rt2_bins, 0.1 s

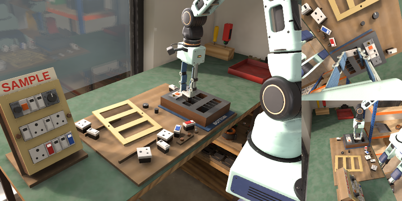R 402 -205 137, 0 0 -100, 91 -42 0, 43. Base. Camera -5 668 611, 48 -73 -49, -83 -56 2

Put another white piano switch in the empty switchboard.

0 129 126 127 128 128 137 190 128 128 128
